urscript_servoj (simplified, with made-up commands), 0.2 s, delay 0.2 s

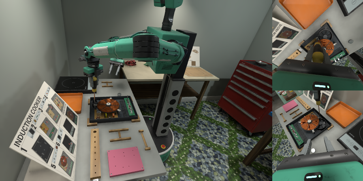R joints 68 38 -86 136 42 -60 42, 428 15 198, 34 61 -71, 87 -49 0, 45. L joints 109 42 -118 105 101 -72 8, 571 212 212, -2 -1 -100, -76 -65 2, 29. Torso joints 681. Base. Camera 561 1035 661, -27 -82 -50, -96 24 12
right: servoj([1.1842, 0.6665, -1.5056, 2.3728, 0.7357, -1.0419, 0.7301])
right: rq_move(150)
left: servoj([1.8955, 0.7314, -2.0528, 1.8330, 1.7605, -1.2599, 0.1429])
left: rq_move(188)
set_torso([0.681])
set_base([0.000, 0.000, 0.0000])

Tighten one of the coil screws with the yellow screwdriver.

right: servoj([1.1863, 0.6668, -1.5043, 2.3740, 0.7382, -1.0429, 0.7304])
left: servoj([1.9499, 0.7171, -2.1222, 1.8447, 1.7866, -1.2019, 1.1086])
left: rq_move(254)
set_torso([0.680])
